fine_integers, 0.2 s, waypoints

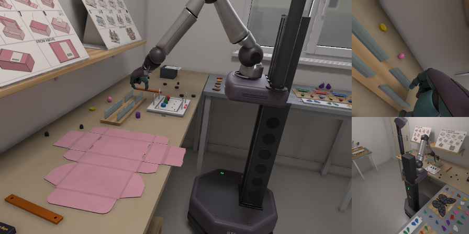R 595 56 875, -3 -38 -92, 100 -6 0, 32, tips 15 14 124, 15 80 126, 7 43 74, -10 40 66, -22 39 60. Base. Camera 173 1243 1294, 16 -89 -42, -97 -21 7
59481,5642,87483,20727,19491,-4165,3210,1491,1428,12423,1485,7972,12559,651,4305,7411,-1008,4027,6588,-2152,3883,5979,0,0,0

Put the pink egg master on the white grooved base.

63649,6512,87455,18300,19686,-5181,3226,1477,1482,12423,1482,7963,12560,652,4309,7414,-1012,4036,6567,-2123,3934,5933,-1,9,0
